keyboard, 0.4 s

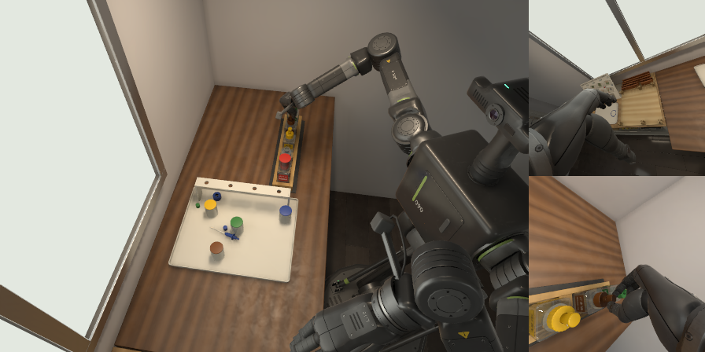R 113 1003 1108, 27 94 21, -59 -1 81, 3, tips 17 33 124, 16 57 125, 7 45 63, -10 43 56, -22 42 51. L 105 594 140, 0 100 0, 96 0 28, 96, tips 15 12 123, 21 -106 124, 4 -106 125, -13 -107 122, -28 -104 102. Base. Camera 1154, 0 79 61, 100 0 0

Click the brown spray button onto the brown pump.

R> f6 s1 z4 thumb -4 -19 6 index -2 19 7
